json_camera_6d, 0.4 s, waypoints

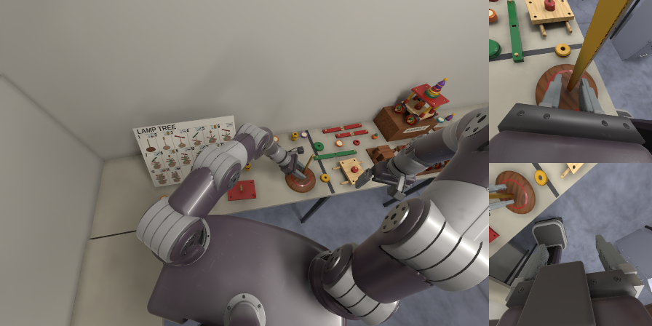R 440 83 688, 0 50 86, 97 22 -13, 94. L 273 46 957, 74 48 46, -23 84 -49, 34. Base. Camera 914, 0 -50 -86
{"right": {"position": [0.440, 0.083, 0.688], "rotation": [0.252, -0.836, 0.487, 0.968, 0.218, -0.127], "gripper": 0.094}, "left": {"position": [0.273, 0.046, 0.957], "rotation": [0.625, -0.257, -0.737, -0.233, 0.839, -0.491], "gripper": 0.034}, "base": [0.000, 0.000, 0.000]}

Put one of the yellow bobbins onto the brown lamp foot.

{"right": {"position": [0.440, 0.082, 0.689], "rotation": [0.252, -0.836, 0.487, 0.968, 0.217, -0.128], "gripper": 0.094}, "left": {"position": [0.229, 0.017, 0.926], "rotation": [0.628, -0.259, -0.734, -0.235, 0.836, -0.496], "gripper": 0.034}, "base": [0.000, 0.000, 0.000]}
